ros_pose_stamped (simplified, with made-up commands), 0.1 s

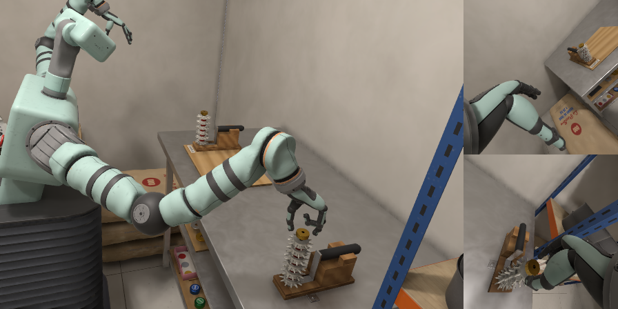R 598 -606 175, 0 0 -100, 86 -51 0, 25, tips 12 13 105, 13 64 105, 5 37 62. L 330 453 374, 0 0 -100, -100 0 0, 81, tips 13 10 103, 18 -89 104, 3 -89 105. Base. Camera 175 -1086 619, 39 82 -43, 92 -38 11
right_pose: {position: {x: 0.5985, y: -0.6062, z: 0.1749}, orientation: {x: -0.870, y: -0.493, z: 0.000, w: 0.001}}
right_gripper: {position: 0.0250}
right_thumb: {thumb_x: 0.0124, thumb_y: 0.0128, thumb_z: 0.1045}
right_index: {index_x: 0.0128, index_y: 0.0642, index_z: 0.1055}
right_middle: {middle_x: 0.0051, middle_y: 0.0366, middle_z: 0.0622}
left_pose: {position: {x: 0.3302, y: 0.4528, z: 0.3743}, orientation: {x: 0.707, y: -0.707, z: 0.000, w: 0.000}}
left_gripper: {position: 0.0806}
left_thumb: {thumb_x: 0.0127, thumb_y: 0.0103, thumb_z: 0.1033}
left_index: {index_x: 0.0178, index_y: -0.0890, index_z: 0.1043}
left_middle: {middle_x: 0.0034, middle_y: -0.0895, middle_z: 0.1053}
base: {forward: 0.0000, left: 0.0000, turn_left: 0.000}

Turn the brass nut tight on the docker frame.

right_pose: {position: {x: 0.5985, y: -0.6069, z: 0.1713}, orientation: {x: -0.870, y: -0.493, z: 0.000, w: 0.001}}
right_gripper: {position: 0.0219}
right_thumb: {thumb_x: 0.0124, thumb_y: 0.0158, thumb_z: 0.1045}
right_index: {index_x: 0.0128, index_y: 0.0629, index_z: 0.1054}
right_middle: {middle_x: 0.0051, middle_y: 0.0366, middle_z: 0.0621}
left_pose: {position: {x: 0.3301, y: 0.4527, z: 0.3743}, orientation: {x: 0.707, y: -0.707, z: 0.000, w: 0.000}}
base: {forward: 0.0000, left: 0.0001, turn_left: 0.000}
